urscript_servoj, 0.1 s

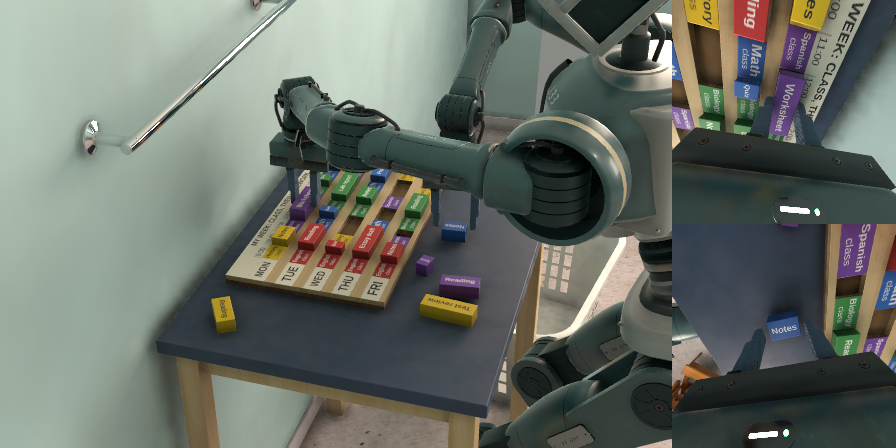R joints 102 18 -114 120 -90 66 -8, 318 -33 36, -1 0 -100, 95 30 -1, 55. L joints 89 3 -104 46 99 -79 -34, 591 38 42, 0 0 -100, 97 22 0, 29. Torso joints 275. Base. Camera -343 1368 983, 47 -71 -52, -85 -53 -3
servoj([1.7742, 0.3179, -1.9950, 2.0965, -1.5704, 1.1598, -0.1417]) # right
rq_move(128) # right
servoj([1.5573, 0.0502, -1.8111, 0.8095, 1.7301, -1.3859, -0.5981]) # left
rq_move(188) # left
set_torso([0.275])
set_base([0.000, 0.000, 0.0000])

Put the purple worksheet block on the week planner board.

servoj([1.7549, 0.3123, -2.0110, 2.0890, -1.5971, 1.1481, -0.1351]) # right
servoj([1.5433, 0.0473, -1.8126, 0.8025, 1.7228, -1.3750, -0.6008]) # left
rq_move(216) # left
